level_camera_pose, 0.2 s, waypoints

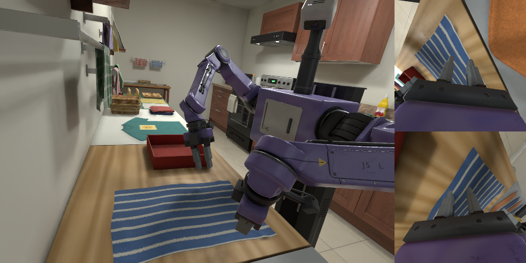R 58 319 644, 29 91 -30, 86 -38 -34, 31. L 146 322 388, 3 91 42, -45 39 -81, 31. Base. Camera 393, 3 30 95, 99 -11 0
R515580411529591470586462466031 L537581347503591542455539419031 B500500500

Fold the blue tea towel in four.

R509581408524595479594472480031 L531581347505595532440528425031
